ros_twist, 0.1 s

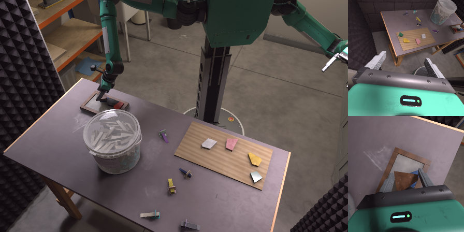R 194 -755 90, -2 -55 -83, -100 3 0, 67. L 556 316 386, 34 -70 -63, -88 -47 5, 110. Base. Camera 1322 -503 1149, -65 10 -76, 15 99 0

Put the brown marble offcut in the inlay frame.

right_twist: {linear: {x: -0.070, y: -0.104, z: -0.026}, angular: {x: -0.03, y: -0.03, z: -0.56}}
right_gripper: {position: 0.064}
left_twist: {linear: {x: 0.000, y: 0.000, z: 0.000}, angular: {x: 0.00, y: 0.00, z: 0.00}}
left_gripper: {position: 0.110}
cmd_vel: {linear: {x: 0.000, y: 0.000}, angular: {z: 0.00}}
